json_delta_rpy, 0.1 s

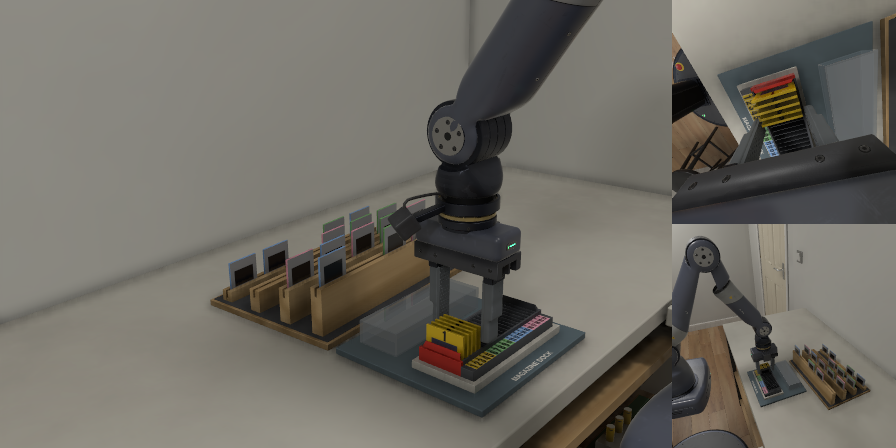R 425 48 60, 0 0 -100, 99 13 0, 56. Base. Camera -107 641 458, 75 -58 -33, -62 -78 -3

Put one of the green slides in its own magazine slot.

{"arm": {"position": {"x": 0.0, "y": 0.0, "z": 6.6}, "grip": 0.59}}
